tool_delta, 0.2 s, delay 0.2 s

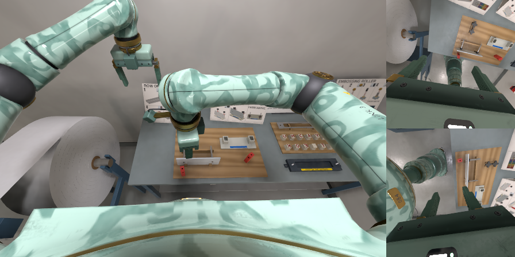R -17 391 205, 0 100 -1, -15 1 99, 56. L -183 328 429, -1 100 -1, 100 1 3, 110. Base. Camera 1780, 0 82 57, 100 0 0

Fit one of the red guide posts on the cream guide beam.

R500499500 L499501500 B536526500
